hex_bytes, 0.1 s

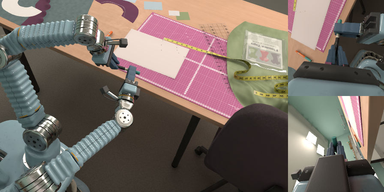R 2 751 666, 13 -9 99, -28 95 13, 12. L -65 721 668, 35 91 23, -19 31 -93, 11. Camera 1608, 5 81 59, 100 -7 0

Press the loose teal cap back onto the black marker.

7CD7FE804800800800FFF800800800800800800FFF
